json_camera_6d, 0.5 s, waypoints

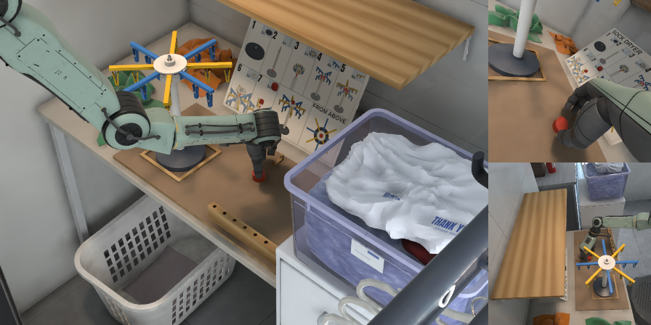R 38 3 2023, 3 73 68, 2 -68 73, 47, tips 20 23 149, 31 89 150, 8 89 150, -13 48 79. Camera 1437, -3 -73 -68
{"arm": {"position": [0.038, 0.003, 2.023], "rotation": [-0.999, 0.009, 0.039, 0.022, -0.681, 0.732], "gripper": 0.047, "thumb": [0.020, 0.023, 0.149], "index": [0.031, 0.089, 0.150], "middle": [0.008, 0.089, 0.150], "ring": [-0.013, 0.048, 0.079]}}

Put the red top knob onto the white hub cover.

{"arm": {"position": [0.038, 0.023, 2.040], "rotation": [-0.999, 0.009, 0.039, 0.022, -0.680, 0.732], "gripper": 0.036, "thumb": [0.020, 0.029, 0.149], "index": [0.031, 0.084, 0.150], "middle": [0.008, 0.084, 0.150], "ring": [-0.013, 0.048, 0.079]}}
